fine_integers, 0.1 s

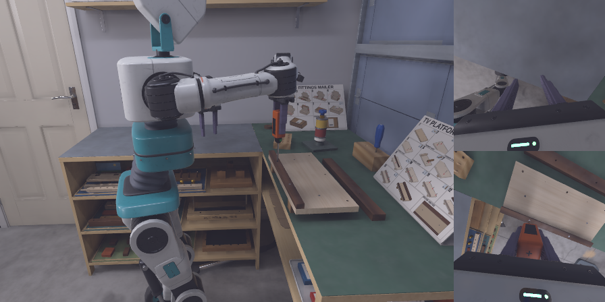R 495 20 210, -1 0 -100, 0 -100 0, 42. L 295 419 98, 0 0 -100, 96 27 0, 60. Base. Camera -1 -962 542, 25 90 -36, 96 -28 -2
49504,1969,21023,31381,73,-106,4182,29533,41923,9790,-18933,-25069,-6,6003,0,0,0

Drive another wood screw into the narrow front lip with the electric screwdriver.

49552,1908,20087,31413,-247,-222,3170,29660,41927,9694,-18924,-25058,14,6003,20,11,3
